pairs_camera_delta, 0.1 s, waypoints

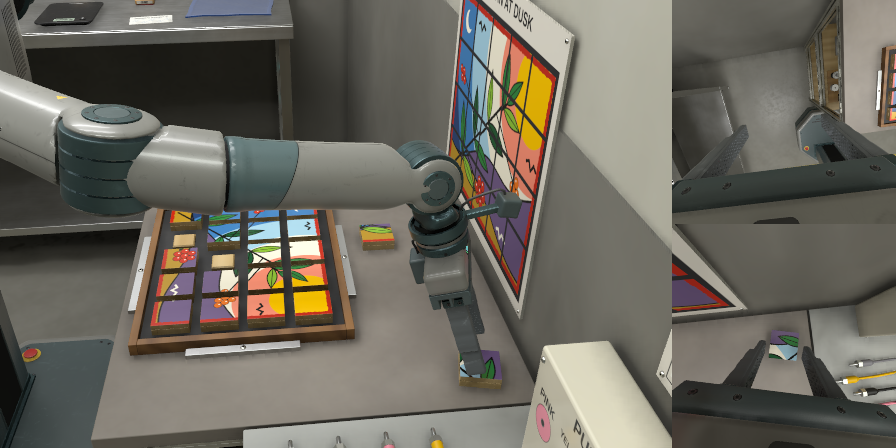R 182 159 904, 32 82 48, -15 54 -83, 64. L -189 -506 1457, 0 84 54, 10 54 -84, 128. Base. Camera 673, 0 -84 -54

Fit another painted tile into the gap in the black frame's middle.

R: position x=+9 y=+5 z=+1 rotation rx=-0.1 ry=-1.1 rz=-1.3 grip=+1 | L: position x=-1 y=+0 z=+0 rotation rx=+0.0 ry=+0.0 rz=+0.0 | base forward=+0 left=+0 turn_left=+0.0
